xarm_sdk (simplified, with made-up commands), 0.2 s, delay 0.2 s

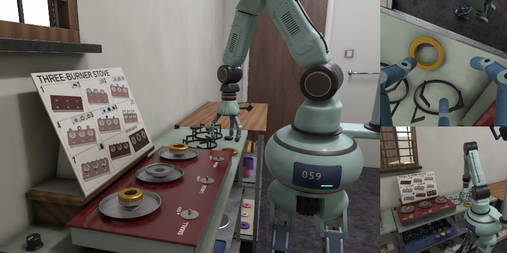R -131 -322 92, 1 -1 -100, 98 -17 1, 92, tips 0 -54 147, 47 27 147, -47 27 146. Base. Camera 1058 -166 408, -94 -25 -23, -26 97 0
arm.set_servo_cartesian([-130.9, -321.8, 92.3, 179.5, 0.3, 79.9])
arm.set_gripper_position(551)
arm.move_thumb(0.0, -54.3, 146.6)
arm.move_index(46.7, 26.8, 146.7)
arm.move_middle(-46.7, 27.3, 146.4)
base.move(0.0, 0.0, 0.0)

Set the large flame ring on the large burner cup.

arm.set_servo_cartesian([-172.9, -321.1, 52.8, 180.2, 0.3, 79.9])
arm.set_gripper_position(554)
arm.move_thumb(0.0, -54.5, 146.6)
arm.move_index(47.0, 26.8, 146.6)
arm.move_middle(-47.0, 27.6, 146.4)
base.move(-0.1, 0.0, 0.0)
